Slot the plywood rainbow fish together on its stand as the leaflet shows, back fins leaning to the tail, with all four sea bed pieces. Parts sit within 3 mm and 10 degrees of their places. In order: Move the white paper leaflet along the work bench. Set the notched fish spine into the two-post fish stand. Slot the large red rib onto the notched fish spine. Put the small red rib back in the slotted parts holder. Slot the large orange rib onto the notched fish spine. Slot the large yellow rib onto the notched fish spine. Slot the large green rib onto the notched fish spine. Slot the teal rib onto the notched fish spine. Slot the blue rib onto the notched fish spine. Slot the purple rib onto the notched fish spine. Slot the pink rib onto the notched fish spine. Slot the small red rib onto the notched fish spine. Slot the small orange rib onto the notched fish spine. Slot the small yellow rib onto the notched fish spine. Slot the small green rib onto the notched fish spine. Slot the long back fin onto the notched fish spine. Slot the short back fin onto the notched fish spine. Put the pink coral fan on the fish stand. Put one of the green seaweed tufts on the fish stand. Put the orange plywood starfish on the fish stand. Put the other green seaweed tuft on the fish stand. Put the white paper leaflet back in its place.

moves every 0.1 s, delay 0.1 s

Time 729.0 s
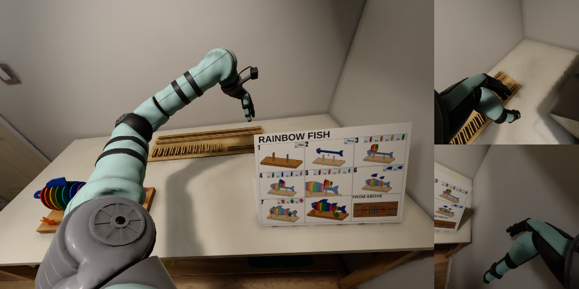C540 R623538258500600500571500571081t513489603i518588605m503589606e610521172 L519576374524590464471471409034t512484605i518438606m504438606e437556341 E545533

L537492482497498506500
L545490478495497509500
L548488476495496510500
L548488476495496511500
L547489476495496511500
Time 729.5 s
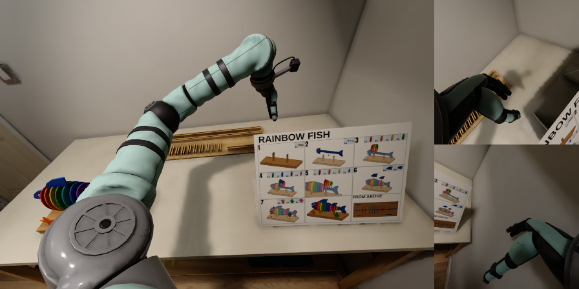C540 R623538258500600500571500571081t513489603i518588605m503589606e609521172 L539572365514590459480462410034t512484605i518438606m504438606e459550344 E545533

L547489476496496510500
L547489476496496509500e565483477
L544491478496497509500e565486470
L531500483497498506500
L517508490
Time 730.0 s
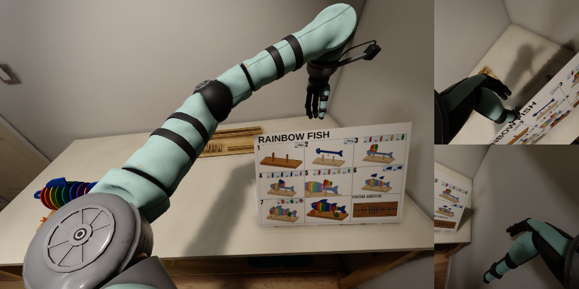C540 R623538258500600500571500571081t513489603i518588605m503589606e609521172 L564567352499587451495451413034t512484605i518438606m504438606e494539333 E545533

L505506496
L499502499
hold
hold
hold
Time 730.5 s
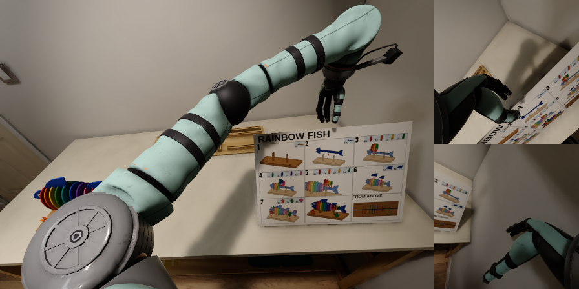C540 R622537258500600500571500571081t513489603i518588605m503589606e609521172 L569570349498587450497450413034t512484605i518438606m504438606e500539330 E545533

L498499499
L497503498t501493500i499506500m500506500
L497511496500499500500
L497517494t500493500i500506500m500506500
L498519491t500496499i500503499m500502499
